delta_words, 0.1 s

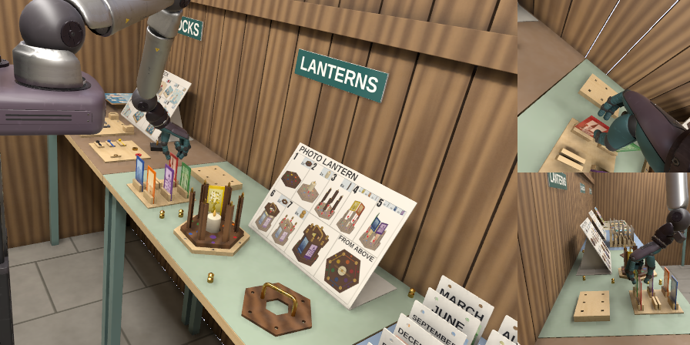R -207 533 1374, 5 100 3, 80 -6 60, 26, tips 15 26 124, 23 67 126, 6 67 125, -10 41 66, -21 39 60. Base. Camera 646, 6 37 93, 99 -16 0

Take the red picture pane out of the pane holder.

R right 1 down 2 close 6t500504500i500494500m500495500r500500500l500500500 B500500500
